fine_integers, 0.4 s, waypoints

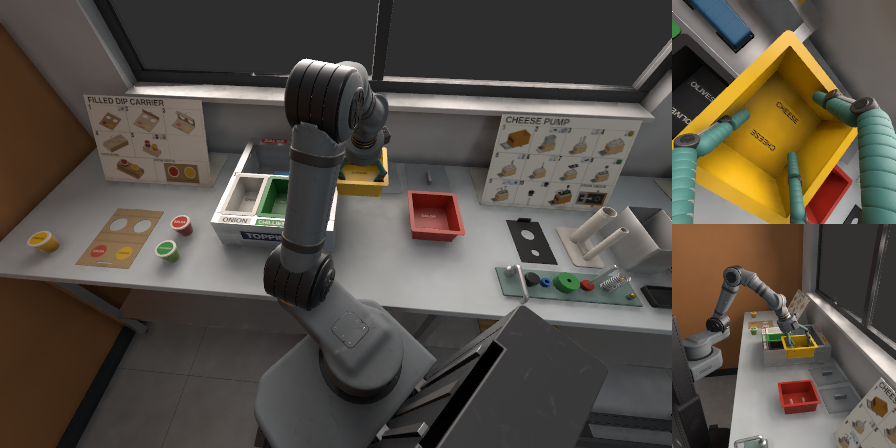R 440 -384 159, 28 -31 -91, 61 -68 42, 116. Base. Head -42 52. Camera -4 119 739, 46 -41 -79, -67 -74 0
44041,-38385,15889,25521,9814,2219,11650,0,0,0,-7338,9033

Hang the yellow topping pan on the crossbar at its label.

53720,-36650,16583,25491,9816,2307,11831,-17,-16,0,-7360,9039
